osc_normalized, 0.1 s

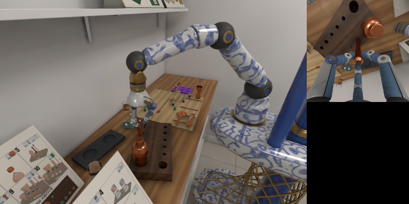R 428 431 207, 2 1 -100, 71 70 2, 19, tips 0 -16 146, 16 9 146, -14 9 146. Base. Camera 58 852 616, 50 -71 -49, -82 -57 -1

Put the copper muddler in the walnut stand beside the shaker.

[0.001, 0.002, -0.049, 0.000, 0.000, 0.000, 0.94, 0.000, 0.000, 0.000, 0.000, 0.000, 0.000, 0.000, 0.000, 0.000, 0.000, 0.000, 0.000]
